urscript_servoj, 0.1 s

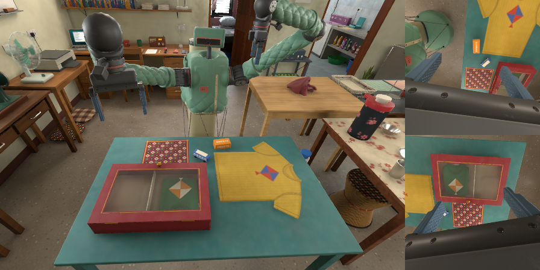R joints 116 37 -83 54 -87 111 -171, 938 -427 500, 17 4 -99, 17 -99 -1, 110. L joints 146 39 -102 104 137 -102 144, 559 123 532, 0 0 -100, 98 -21 0, 110. Torso joints 479. Base. Camera 1447 -282 813, -76 14 -63, 16 99 3
servoj([2.0333, 0.6502, -1.4487, 0.9403, -1.5212, 1.9297, -2.9864]) # right
rq_move(0) # right
servoj([2.5406, 0.6760, -1.7803, 1.8189, 2.3909, -1.7862, 2.5089]) # left
rq_move(0) # left
set_torso([0.479])
set_base([0.000, 0.000, 0.0000])

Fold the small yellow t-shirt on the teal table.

servoj([2.0336, 0.6508, -1.4486, 0.9415, -1.5210, 1.9303, -2.9861]) # right
servoj([2.5414, 0.6758, -1.7800, 1.8196, 2.3914, -1.7861, 2.5097]) # left
set_base([0.015, 0.043, -0.0413])
